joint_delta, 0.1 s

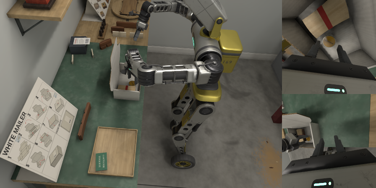R joints 45 66 -38 120 80 -79 42, 436 -246 181, 33 32 -89, 8 -95 -31, 34. L joints 90 12 -110 88 90 -69 120, 430 10 50, 0 0 -100, 69 -72 0, 56. Torso joints 474. Base. Camera 352 977 1082, 1 -64 -77, -100 -6 4

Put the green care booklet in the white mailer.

R501500500500501499500500 L546511521523539467500500 B500500500
